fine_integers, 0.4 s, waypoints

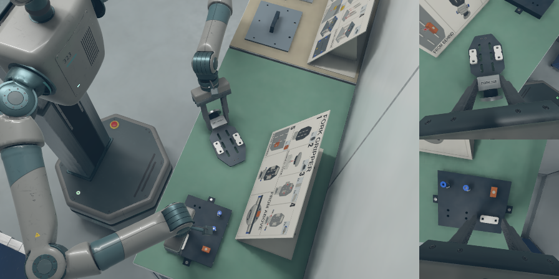R 575 -345 41, -1 0 -100, 0 -100 0, 70. L 532 96 34, 29 -28 -92, -69 -72 0, 60. Base. Camera 770 -591 1415, -16 40 -90, 94 35 -1
57469,-34498,4057,-31405,35,90,6984,53208,9601,3423,27222,-10996,5638,5997,0,0,0

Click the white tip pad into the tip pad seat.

57464,-34547,2862,-31449,31,5,2984,53190,9620,3559,27221,-10992,5655,4970,-3,2,-1
